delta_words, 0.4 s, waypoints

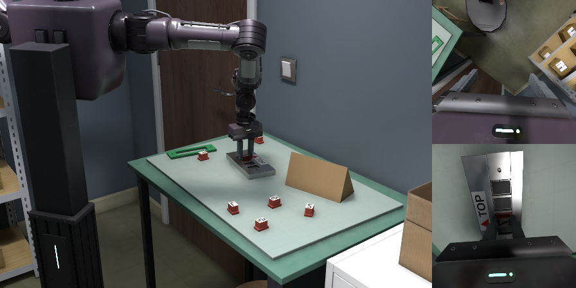R 90 749 1698, 0 100 0, -92 0 -38, 27. L -575 389 1929, 0 100 0, -95 0 31, 110. Base. Camera 797, -1 38 92, 100 2 0

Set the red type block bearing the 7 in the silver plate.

R down 1 tipaway 0 open 21 L right 0 B500500500
